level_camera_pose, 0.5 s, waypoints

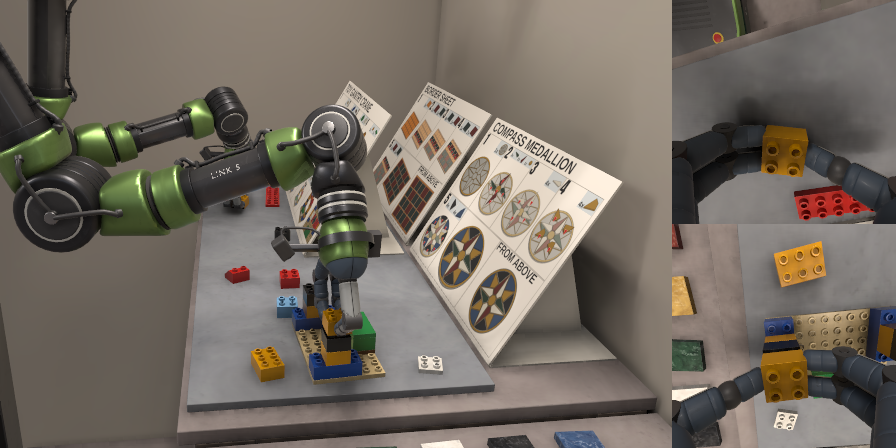R 14 414 748, -3 100 5, -24 -6 97, 25, tips 0 -20 126, 12 21 129, -12 21 129. L -201 478 1416, 0 100 0, 20 0 98, 25, tips 0 21 127, 12 -21 130, -12 -21 130. Base. Camera 495, 1 34 94, 100 -3 0
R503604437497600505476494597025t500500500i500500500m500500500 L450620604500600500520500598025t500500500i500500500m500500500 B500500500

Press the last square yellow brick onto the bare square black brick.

R503602437496600505477494597010t500519489i500484493m500484493 L450620604500600500520500598010t500482490i500516493m500517492
